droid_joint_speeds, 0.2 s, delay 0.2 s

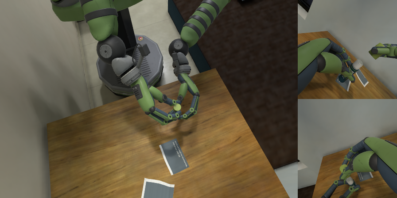R joints -51 69 -50 89 141 25 -58, 792 111 245, 28 70 -66, 93 -37 -1, 20, tips 16 27 147, 24 62 144, 6 61 144. L joints 48 84 57 104 -7 -47 -4, 789 118 147, 61 -71 -34, -76 -65 0, 20, tips 15 -26 147, 24 -61 144, 6 -61 144. Torso joints 518. Camera 934 27 720, -38 2 -93, 30 95 -10

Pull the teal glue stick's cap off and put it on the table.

[0.37, 0.15, -0.02, 0.03, -0.08, 0.60, -0.22, 0.95, -0.001, -0.006, 0.000, 0.000, 0.000, 0.000, 0.001, 0.005, -0.002, 0.00, 0.00, 0.00, 0.00, 0.00, 0.00, 0.00, 0.96, 0.000, 0.000, 0.000, 0.000, 0.000, 0.000, 0.000, 0.000, 0.000, 0.000]
